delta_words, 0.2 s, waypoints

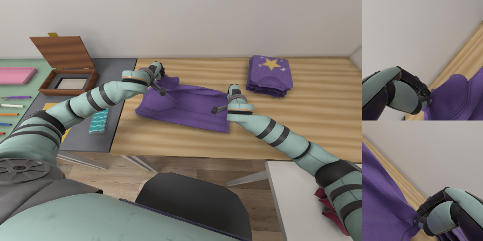R 201 494 394, 11 90 43, 21 -44 87, 0, tips 14 37 102, 17 49 105, 5 49 105. L -104 425 452, 10 91 40, -21 41 -89, 0, tips 15 -37 103, 19 -48 105, 6 -44 103. Base. Head 15 52. Camera 537, -4 88 48, 100 4 0

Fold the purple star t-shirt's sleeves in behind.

R left 1 down 1 near 4 tipaway 2t504529482i499478489m499488494 L left 4 down 6 near 18 tipaway 2t503470481i497524487m499508495
